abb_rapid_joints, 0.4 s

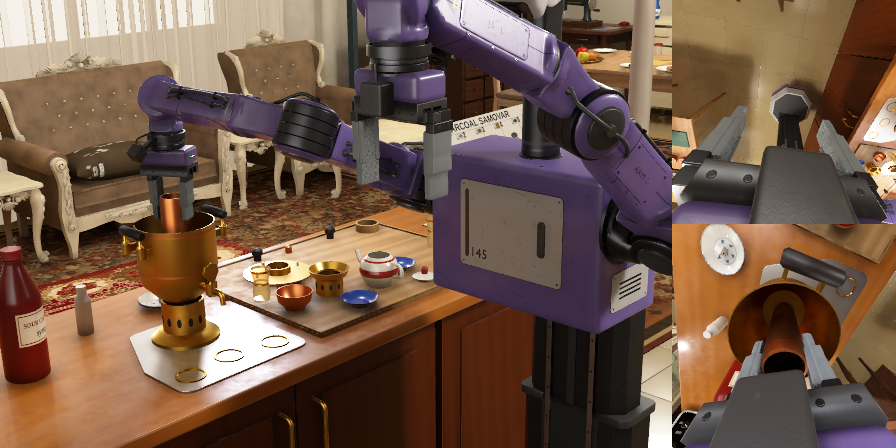R joints 117 -5 -90 91 99 -111 100, 375 -588 1185, 0 0 -100, -50 87 0, 48. L joints 140 -3 20 24 57 -158 81, 562 167 1409, 0 0 -100, 0 -100 0, 94. Torso joints 825. Base. Camera 1332 890 1684, -65 -70 -29, -73 69 -3
T_ROB_R: MoveAbsJ [117.3,-4.6,-89.7,91.0,98.7,-111.2,99.7], vmax, fine, tool0;
T_ROB_R: g_MoveTo 47.6;
T_ROB_L: MoveAbsJ [139.6,-2.9,19.8,23.5,57.2,-158.4,80.7], vmax, fine, tool0;
T_ROB_L: g_MoveTo 94.0;
Set_torso [825.0];
Set_base [0.0,0.0,0.0];

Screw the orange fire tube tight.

T_ROB_R: MoveAbsJ [117.5,-5.7,-89.8,92.5,98.6,-111.1,99.4], vmax, fine, tool0;
T_ROB_R: g_MoveTo 37.1;
T_ROB_L: MoveAbsJ [141.0,-2.3,19.2,26.1,54.6,-154.8,77.5], vmax, fine, tool0;
Set_base [0.1,0.0,0.0];
